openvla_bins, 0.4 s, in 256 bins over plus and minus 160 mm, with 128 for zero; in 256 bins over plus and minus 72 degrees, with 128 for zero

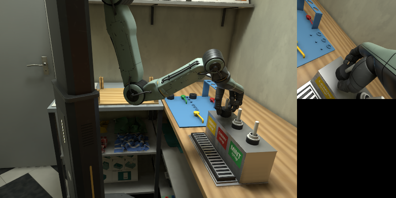R 340 44 904, 2 92 38, 88 -20 43, 55, tips 19 19 149, 30 93 150, 8 93 150, -13 48 79. Base. Camera 533, 3 -93 -37

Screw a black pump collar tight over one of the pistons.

128 128 127 129 101 117 122 128 128 128 128 128 128 128 128 128 128 128 128 128 128 128
